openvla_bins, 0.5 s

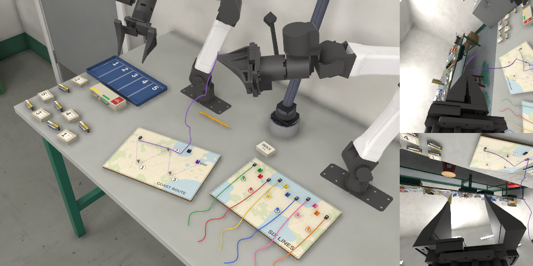R -213 -240 1366, -28 94 -19, 96 28 0, 75. L 52 -176 1017, -98 6 21, 21 48 85, 0. Camera 951, -1 -75 -66

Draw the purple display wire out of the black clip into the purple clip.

128 128 128 128 128 128 255 167 164 195 123 169 115 0
